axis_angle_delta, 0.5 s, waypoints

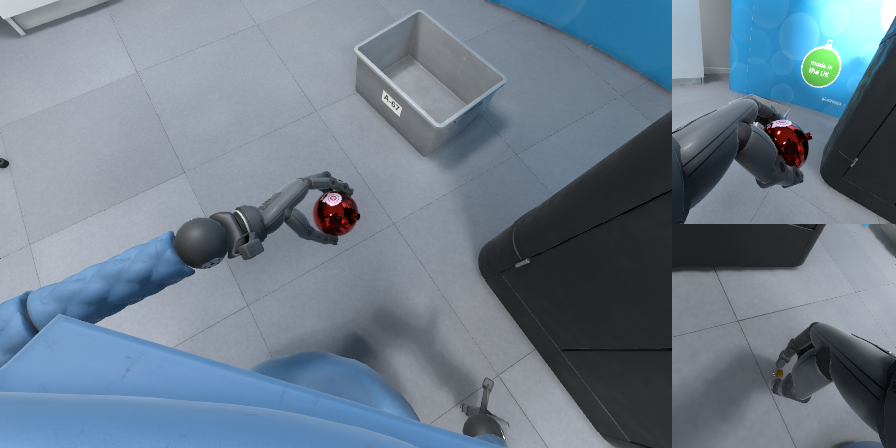R 246 -344 45, 14 23 -96, -19 -95 -26, 8, tips 17 27 124, 25 59 125, 6 44 74, -13 40 67. L 505 71 437, 11 -80 -59, -99 -2 -16, 71, tips 17 -7 123, 28 -93 125, 6 -95 124, -16 -89 121. Head 15 69. Camera 294 15 969, 35 9 -93, 26 -97 0

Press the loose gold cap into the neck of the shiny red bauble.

right position: -0.1 0.0 -0.1; rotation: 0.06 -0.23 -0.97 1.9; gripper: 0.2; thumb: 0.0 0.7 -0.1; index: 0.0 -0.3 -0.1; middle: 0.0 0.0 0.1; ring: 0.0 0.0 0.0
left position: 0.0 0.0 0.0; gripper: 5.6; thumb: 0.4 -3.7 -0.7; index: -0.2 2.5 0.0; middle: -0.1 1.3 -0.1; ring: 0.0 0.0 0.0
head: -0.1 -0.1
